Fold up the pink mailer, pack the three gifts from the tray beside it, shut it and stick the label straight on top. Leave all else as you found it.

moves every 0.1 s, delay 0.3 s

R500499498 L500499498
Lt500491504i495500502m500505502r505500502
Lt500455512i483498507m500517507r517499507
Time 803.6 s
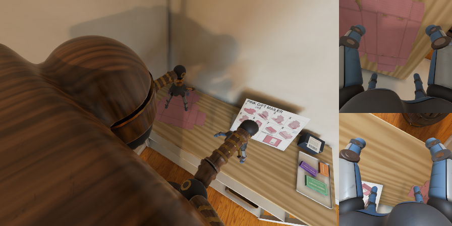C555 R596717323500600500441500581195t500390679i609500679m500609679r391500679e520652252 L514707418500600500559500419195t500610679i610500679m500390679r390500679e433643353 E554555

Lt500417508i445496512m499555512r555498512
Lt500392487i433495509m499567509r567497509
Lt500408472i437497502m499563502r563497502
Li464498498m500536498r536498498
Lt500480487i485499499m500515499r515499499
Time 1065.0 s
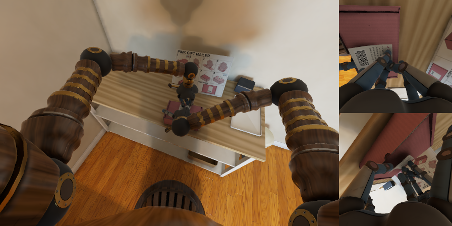C555 R524676362520571568520429568025t500478679i644500659m500523679r356500659e606590329 L526677391503600509450494586000t500476661i524494688m498472687r468496689e427578358 E508555

R493499477501498500500e494504502 Lm500510497
R490502476500498500500e489506503 Li512502501m500501500
R488506477e486512503 Lt500500499i512503501m501493501
R487510479e484517502 Lt500499499i508503500m500491501
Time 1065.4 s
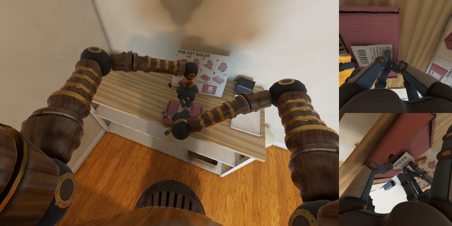C555 R522676356519571568519429568025t500478679i644500659m500523679r356500659e604592329 L526677391503600509450494586000t500476661i526493688m498472687r468496689e427578358 E508555

R488515483e484517501 Lt500500499i510504501m500490502
R491520488e487517499 L498503498t500499499i511503503m500487503
R495523495e491515498 L497503492t500499500i509503503m500494502
R497524500e495511498 L496503486m500487504
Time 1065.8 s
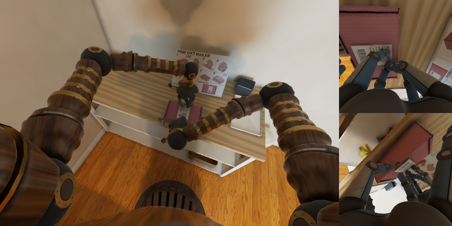C555 R517680347518571568518430569025t500478679i644500659m500523679r356500659e598598330 L526677391503600509450493586000t500475660i531495686m499470687r468496689e428578358 E508555

R500520505 L495503483t500498499i507500503m501498502
R501516507 L495504482t500498499i506498503m502491503
R501508505 L495504482i505497502m503495502
R501502502 L495504482i505495502m503497502
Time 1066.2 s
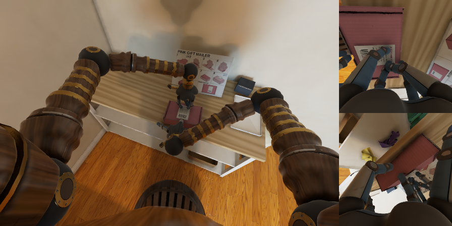C555 R516690347518571568518429568025t500478679i644500659m500523679r356500659e594603329 L525677387503599510450493586000t500474660i534499688m497467689r468496689e425577358 E508555

Rm500501501 L495505482m504498501
R500500500 L495505481t500499499i505495501m504502500e499500500
Rm500503502 L495505481500500501500t500499499i505495501m505501500e499499500
L495505482i505495501
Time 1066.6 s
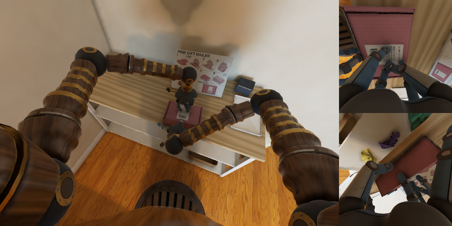C555 R516693348518571568518429569023t500478679i644500659m500521678r356500659e595604328 L523677381503599510450493586000t500474661i533497689m497467690r468496689e423578357 E508555

L495505482t500499499i504496501
Rm500504502 L495505482t500500499m505499500
L495504483
Rm500504502 L495504485i505497502m506498499
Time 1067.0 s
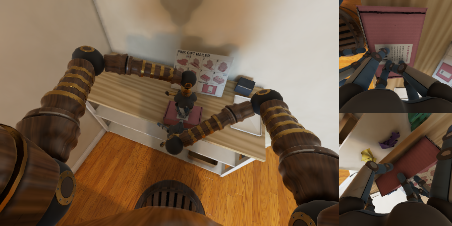C555 R516693348518571568518429569023t500478679i644500659m500520678r356500659e595604328 L522677373503599510449493586000t500475661i532495689m498468689r468496689e420577357 E508555

L498504497
Rm500505502 L502504510i507498502m505501499
L504504517t500499499i509499502m500499500
L505504520t500498499i503502501m497502500e507502501
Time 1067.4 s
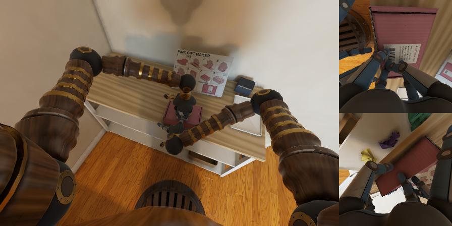C555 R516693348518571568518429569024t500478679i644500659m500521679r356500659e595604329 L520677369503599510450493586000t500475661i531493689m502467689r468496689e419577357 E508555

L505505521i498503500m496500500e507502501
L504505522i497505500e504504500
L504505522i495513500m498502499e504505500
Rm500502501 L504505522i494509500e504505500
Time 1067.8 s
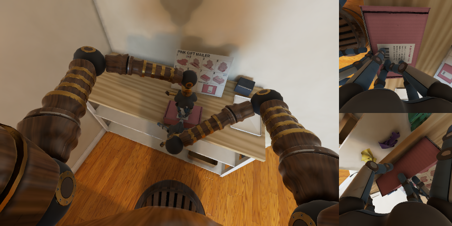C555 R516693349518571568518429569026t500478679i644500659m500523679r356500659e595604329 L523677377501600508449494586000t500474660i542483691m501467689r468496689e423577358 E508555

L504504521i493516500m499501500e504505500
Rm500501500 L505504521t500499499i492511499e505504500
L505505521i493512499
Rm500501500 L504504519t500498499i493511498m498502500
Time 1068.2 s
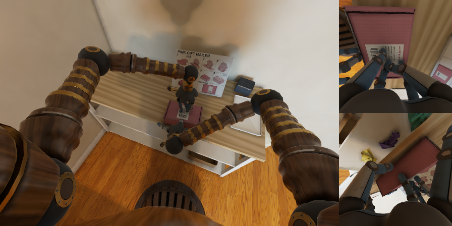C555 R516693349518571568518429569026t500478679i644500659m500524680r356500659e595604329 L525677385501600508449494586000t500474660i537487690m500468688r468496689e426577358 E508555

Rm500500501 L501505513i500501500m495503500
Rm500499500 Li509496502m494505500
Lt500498499i510494502m493507499
Lt500499499m493503500
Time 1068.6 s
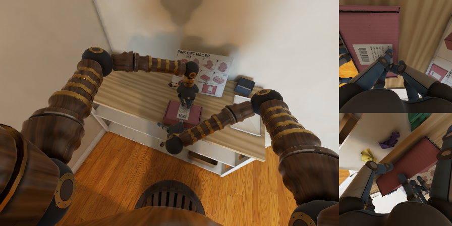C555 R516693349518571568518430569026t500478679i644500659m500524679r356500659e595604329 L527677392503600508450495586000t500473660i521501687m504466689r468496689e429578358 E508555

R500499498 L498504501t500499500i507499501m492503500
R499494491 L498495500t500500499m491502500
R499488483t500498500m500502499e499499501 L498486499t500500499m491503499
R504481480498500501500t500492500m500507499e506492501 L494478498t500501500m496502499
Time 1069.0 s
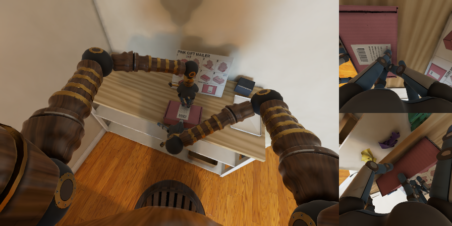C555 R516693349518571568518430569026t500478679i644500659m500523679r356500659e595604329 L527677393503600508450495586000t500474661i524495688m502466690r468496689e428578358 E508555

R511476481496500501500t500487500m500513500 L487476498t500498499m501501499
R521471484494500501500t500483500m500517500 L478478499t500498498m503501499e480486498
R529468488492500502500t500499500m500502501 L469481500e473487496
R535469492491501502500t500499500m500502500 L461483500t500499499e464487493
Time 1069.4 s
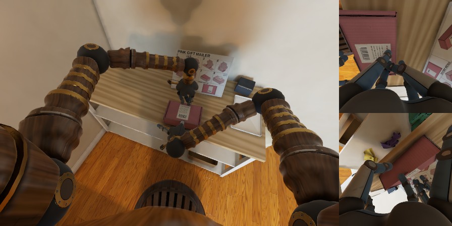C555 R517686341517573567518431570034t500473679i644500659m500526678r356500659e596603328 L524670392503599510450493586000t500475661i524495688m496466690r468496689e426575358 E508555

R540472494490501502500t500496500m500505500 L456485500m501498501e462490491
R544476497490500502500t500487500m500513500 L454485501t500498499e461491489
R546480499491500502500t500484500m500517500 L454485501e461491487
R549484501492501502500t500483500m500518500 L454485500m500502500
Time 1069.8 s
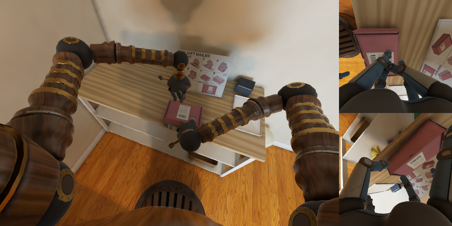C555 R532672336514582556521443579052t500464679i644500659m500536679r356500659e619588321 L507662393503599510450492586000t500473661i524495688m499465690r468496689e408567355 E508555

R550485502492500502500t500482500m500519500 L454485500m500503500
R550486502491500502500t500482500m500519500e547460449 L454486500m500504499e465489482
R550486502491501502500t500482500m500519500e538458449 L457486500m500506499e470488483
R549486503492501502500t500483500m500519500e532459449 L473491500t500499499m501505499
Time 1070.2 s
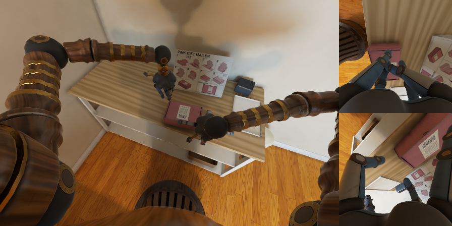C555 R553666336511589544522454586094t500442679i644500659m500556679r356500659e644571302 L487656393503599510450493586000t500472660i524495688m499462691r468496689e390563348 E508555

R549486503492500502500t500483500m500519500e526459450 L491497500
R550487502491500502500t500483500m500518500e518463454
R547487503492500502500t500480500m500518500e512468460 Lt500499499m500504499
R528492501t500483499m500518499e505481478
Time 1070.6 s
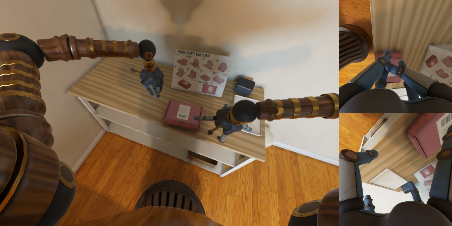C555 R575659337508594532523466591140t500420679i644500659m500579679r356500659e659552279 L475652394503599510450493586000t500473661i524495688m499464691r468496689e381559343 E508555

R508496500t500485500m500518499e501495495
R499499499t500491500m500513499 Lt500500501
Rt500494501
R499500499t500495499
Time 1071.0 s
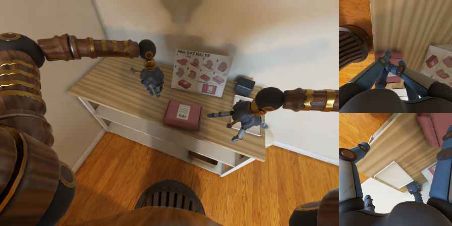C555 R588655338506596526524474593185t500398679i644500659m500602679r356500659e661542267 L475651394502599510450493586000t500473661i524495688m499464690r468496689e381559343 E508555

Rt500497499 Lt500497497
R500500498499500500500t500499499
R499500498 Lt500498498
L499499499m500503499
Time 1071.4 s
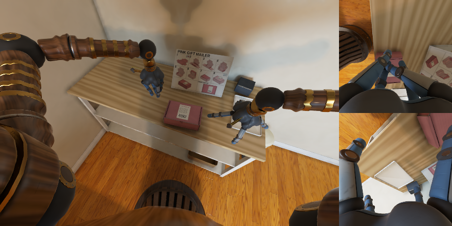C555 R588655338507596526524473593195t500390679i644500659m500609678r356500659e662543267 L475652394502599510450493586000t500473661i524495688m499464690r468496689e381559343 E508555

Lt500499499
hold
Lm500501499
Lt500500499
hold
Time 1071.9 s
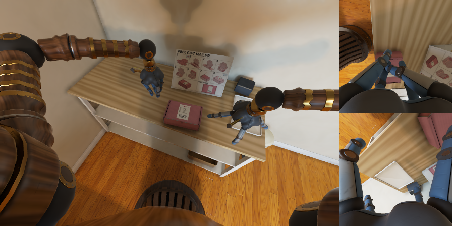C555 R588656337507597525524474594195t500390679i644500659m500609678r356500659e661543268 L475651394502599510450493586000t500472660i524495688m499464690r468496689e381559343 E508555

Lm500503500
Lt500497497
Lt500498498
Lt500497498
Lm501502500
Lt500497497
